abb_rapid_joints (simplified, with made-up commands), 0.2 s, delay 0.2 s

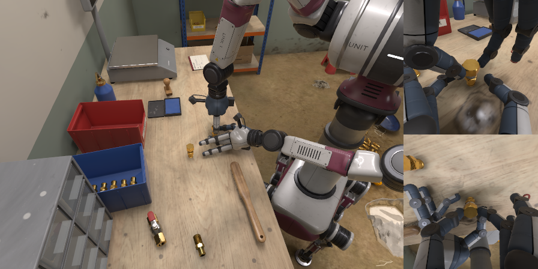R joints 132 8 -25 128 -111 15 -127, 347 -393 960, 0 0 -100, -81 -58 0, 22, tips 0 -21 145, 23 78 145, 0 19 146, -23 78 145. L joints 57 -14 76 71 22 10 -54, 348 -387 927, 6 -92 -38, -100 -4 -8, 50, tips 0 34 144, 23 -102 130, 0 -33 147, -23 -101 130. Torso joints 308. Camera 870 -47 1575, -54 -43 -73, -61 79 -1
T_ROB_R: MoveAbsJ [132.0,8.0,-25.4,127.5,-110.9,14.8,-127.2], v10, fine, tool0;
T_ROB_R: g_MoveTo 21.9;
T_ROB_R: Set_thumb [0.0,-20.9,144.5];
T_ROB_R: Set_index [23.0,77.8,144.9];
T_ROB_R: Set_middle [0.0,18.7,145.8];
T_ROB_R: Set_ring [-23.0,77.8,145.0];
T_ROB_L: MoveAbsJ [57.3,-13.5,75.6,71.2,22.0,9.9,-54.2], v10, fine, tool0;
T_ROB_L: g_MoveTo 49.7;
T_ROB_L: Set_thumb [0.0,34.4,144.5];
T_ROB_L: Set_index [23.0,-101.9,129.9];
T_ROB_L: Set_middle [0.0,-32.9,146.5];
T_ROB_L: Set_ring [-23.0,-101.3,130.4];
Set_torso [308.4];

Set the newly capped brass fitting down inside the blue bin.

T_ROB_R: MoveAbsJ [133.5,-6.5,-36.1,126.4,-114.6,32.9,-101.9], v300, fine, tool0;
T_ROB_R: g_MoveTo 6.9;
T_ROB_R: Set_thumb [0.0,-8.8,140.5];
T_ROB_R: Set_index [23.0,78.3,144.5];
T_ROB_R: Set_middle [0.0,0.0,138.7];
T_ROB_R: Set_ring [-23.0,77.4,145.1];
T_ROB_L: MoveAbsJ [61.3,-4.8,77.7,86.2,21.9,15.8,-52.5], v300, fine, tool0;
T_ROB_L: g_MoveTo 50.3;
T_ROB_L: Set_thumb [0.0,34.8,144.5];
T_ROB_L: Set_index [23.0,-102.9,128.8];
T_ROB_L: Set_middle [0.0,-33.7,146.4];
T_ROB_L: Set_ring [-23.0,-102.9,128.8];
